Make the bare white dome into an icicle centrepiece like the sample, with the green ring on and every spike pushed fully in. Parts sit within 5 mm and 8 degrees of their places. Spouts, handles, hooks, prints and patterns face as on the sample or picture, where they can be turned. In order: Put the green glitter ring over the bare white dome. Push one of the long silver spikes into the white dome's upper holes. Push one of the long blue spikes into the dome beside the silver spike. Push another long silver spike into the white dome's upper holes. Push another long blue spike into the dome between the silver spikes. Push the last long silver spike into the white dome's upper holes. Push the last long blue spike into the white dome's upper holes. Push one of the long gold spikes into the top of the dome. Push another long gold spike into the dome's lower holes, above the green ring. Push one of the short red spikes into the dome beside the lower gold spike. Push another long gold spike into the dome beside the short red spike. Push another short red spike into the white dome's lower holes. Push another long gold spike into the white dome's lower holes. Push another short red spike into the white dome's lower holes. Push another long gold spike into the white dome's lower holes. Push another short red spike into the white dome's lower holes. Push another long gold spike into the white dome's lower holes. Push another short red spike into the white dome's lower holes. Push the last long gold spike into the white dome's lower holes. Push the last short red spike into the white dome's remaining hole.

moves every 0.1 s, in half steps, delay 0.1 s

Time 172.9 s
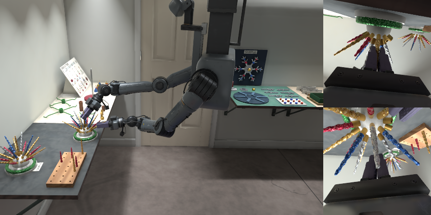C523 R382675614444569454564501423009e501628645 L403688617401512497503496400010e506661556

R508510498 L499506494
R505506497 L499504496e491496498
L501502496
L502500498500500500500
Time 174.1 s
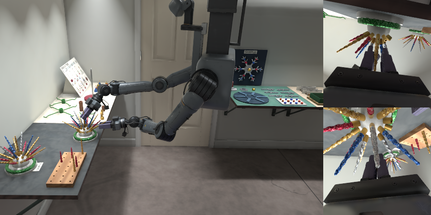C523 R382675614444569454564501423009e500628645 L410689616401515498501495400023e508664551

L541516474492510481500
L509514457491512477500
L474502438490514474500e476504409
L451492427490514472500e466494403
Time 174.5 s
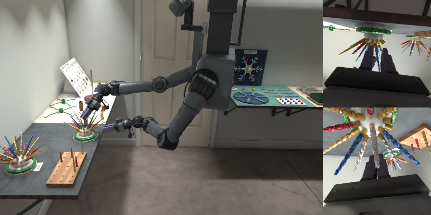C523 R382675614444569454564501423009e500628645 L413691608405532505491489401023e508668535

L438482424492512475500
L436476424493512477500
L438472426495512477500
L438472424495510479500
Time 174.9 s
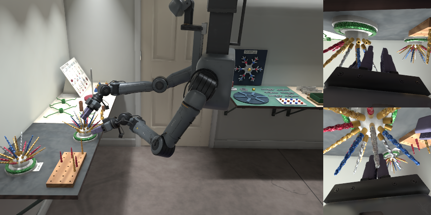C523 R382675614444569454564501423009e500628645 L398686591413549511480486403023e503666519

L440474423495510479500
L442474423495510479500
L445474420497510478500
L447478418497510478500
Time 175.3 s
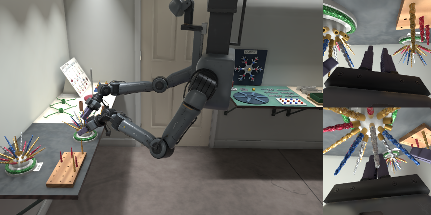C523 R382675614444569454564501423009e500628645 L385679574423562515471487405023e501665518

L449484411497510476500
L455490408498510474500
L463504408498510472500
L470520410497512468500
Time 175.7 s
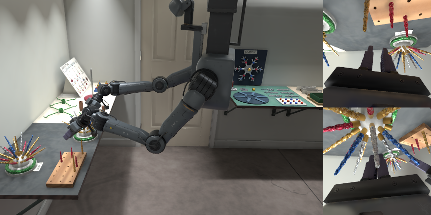C523 R382675614444569454564501423009e500628645 L374678555438576518462491408023e492659526

L483540422497512468500
L493554440495512470500
L500562463496510474500
L502556483498508480500
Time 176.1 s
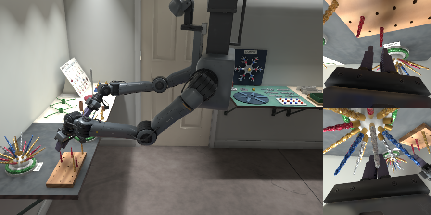C523 R382675614444569454564501423009e500628645 L371688542458588521453499412023e481649525

L503544493497504488500
L501530496
L502518498
hold
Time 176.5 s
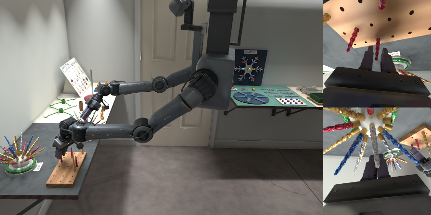C523 R382675614444569454564501423009e500628645 L371695541463591521451500413023e479646524

hold
hold
L502502500500500500477
hold
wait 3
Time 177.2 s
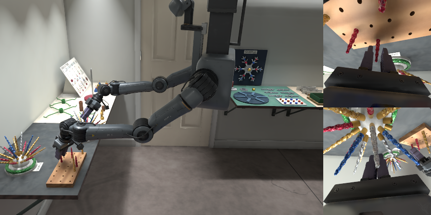C523 R382675614444569454564501423009e500628645 L371695541463591521451500413021e479646524

hold
hold
hold
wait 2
L502486500
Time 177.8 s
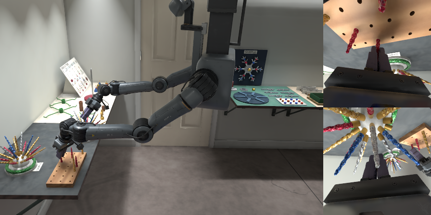C523 R382675614444569454564501423009e500628645 L371695541463590521451500413008e479646524

L503470503
L509458521504500507500
L515456542510500516500
L525466564513500524500
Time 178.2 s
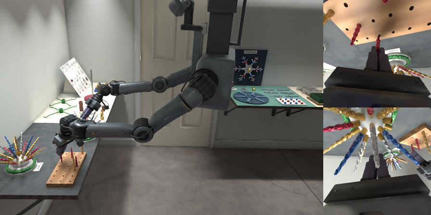C523 R382675614445570454564501423009e500628645 L372688544459588523451500413008e482650527

L530472579517500529500
L537480590517500531500
L539486592517500531500
L541490591517500531500
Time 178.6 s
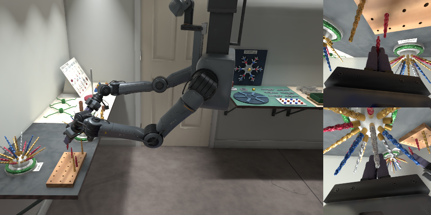C523 R382675614444569454564501423009e500628645 L378682562442574532451500413008e497662533

L545494590517500531500
L549498590517500531500
L552502587515500531500
L555504582516500533500e580528509
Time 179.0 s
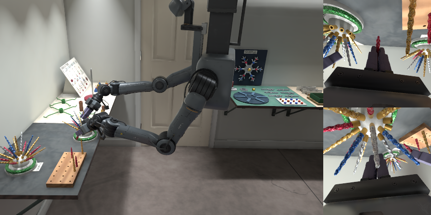C523 R382675614444569454564501423009e500628645 L388681581427554541452500413008e514671533

L556506576516500533500e579524515
L554510568513500532500
L552510558513500530500
L545510545512500528500
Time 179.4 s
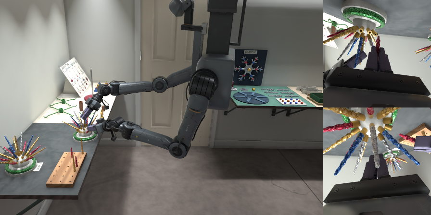C523 R382675614444569454564501423009e500628645 L400682598416531546452498413008e530675536

L536510535512500524500
L521508522508500519500
L507506511505500511500
hold
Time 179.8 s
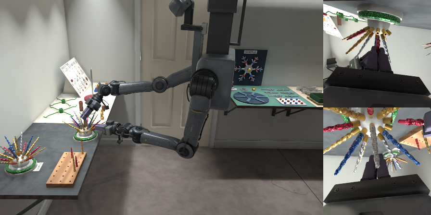C523 R382675614444569454564501423009e500628645 L406684604413513547452497412008e535676537

hold
hold
R504504499 L497506503
L491512506
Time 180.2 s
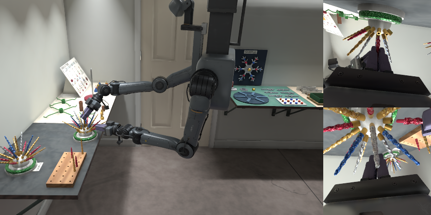C523 R382675614444569454564501423009e500628645 L406684605413512547452497412008e535675538

L489512507
R506506499 L491510506
R506508499 L495508503
R506510499 L497508503
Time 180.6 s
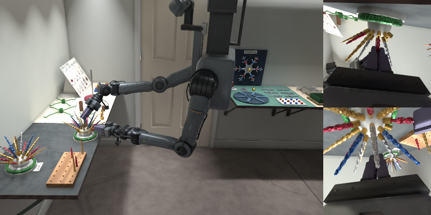C523 R382675614444569454564501423009e500628645 L403686606413512547452497412008e532675539

R508516498 L491514506
R510520500501500496500 L486518509
R512520497 L488518509
L495514505499500496500
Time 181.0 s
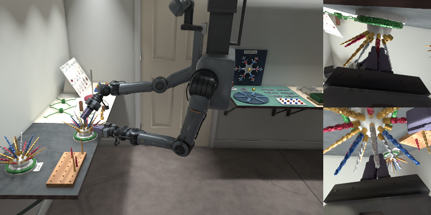C523 R382675614444569454564501423009e501628645 L401688607412511547452497412008e530674540

R514520497499498494500
hold
hold
R510514498501500496500 L500508502500500498515
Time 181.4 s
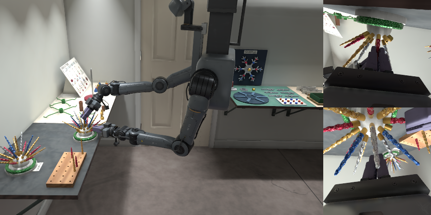C523 R382675614444569454564501423009e501628645 L401688607412511547453497412008e530674540

R505508497499500496500 L500504500
R506506499
L500500500
hold
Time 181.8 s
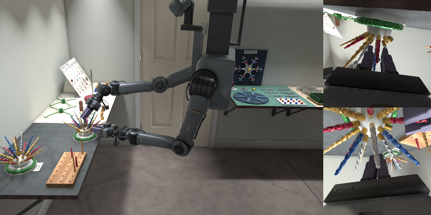C523 R382675614444569454564500423009e500628645 L400688608412512547453497412023e529674540

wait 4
L504502499
hold
hold
L504502499
hold
hold
L515502493500502498500
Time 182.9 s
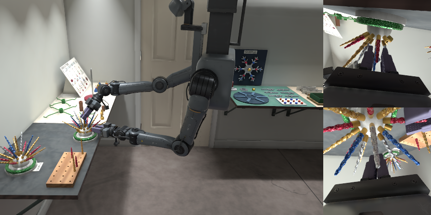C523 R382675614444569454564501423009e500628645 L401688608412512547453497412023e530674540

L531502483497502495500
L546506465495504489500
L550506448494508483500
R505506497 L534508423490510475500
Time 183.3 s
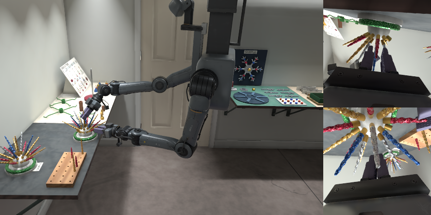C523 R382675614444569454564501423009e500628645 L408689602415519549450498413023e537676533

L512508405488510472500
L496506398488510472500
L488502398488508472500
L481498398485504471500e450488452
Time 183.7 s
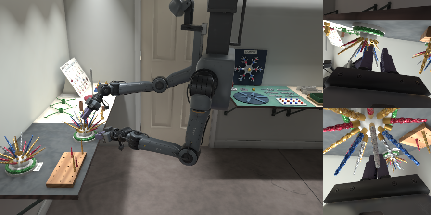C523 R382675614444569454564501423009e500628645 L409690582424539552444501417023e533676518

L476496401483500471500
L471496414483498471500
L466496430481494469500
L460498458479492472500
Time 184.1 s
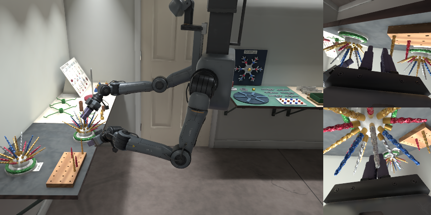C523 R382675614444569454564501423009e500627645 L403689562435561545445503417023e518671512

L458506485479490472500
L466518505482492473500
L474526514485496477500
L484530512491498486500
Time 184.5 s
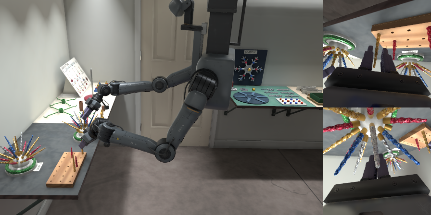C523 R382675614444569454564500423009e500627645 L395691560446578531450501413023e501665517

L491524506495500495500
L500516502498500498500
hold
hold
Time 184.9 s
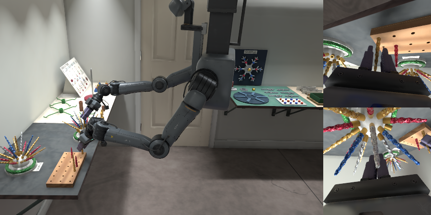C523 R382675614444569454564501423009e500627645 L393695561450582528451500413023e499663517

hold
L502500500500500500477
hold
hold
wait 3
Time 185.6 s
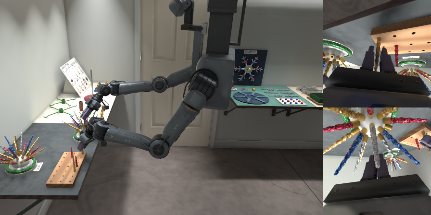C523 R382675614444569454564500423009e500627645 L393695561450582528451500413011e499663518

hold
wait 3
L502484498
L502468500502500502500
L499460515510502508500
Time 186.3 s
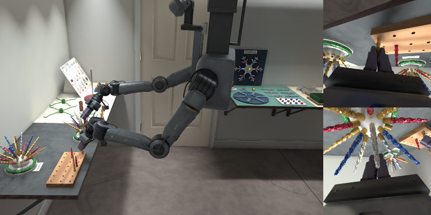C523 R382675614444569454564501423009e500627645 L392692561449581528451500413010e499663519

L497466531518504518500
L498482548526504523500
L501498559528504524500
L506504564528506526500
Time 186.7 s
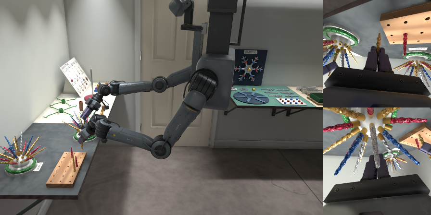C523 R382675614444569454564501423009e500627645 L392687569441569541448506415010e505667519

L510506563528508526500
L513504559528508526500
L514502552528508526500
L514498546528510524500
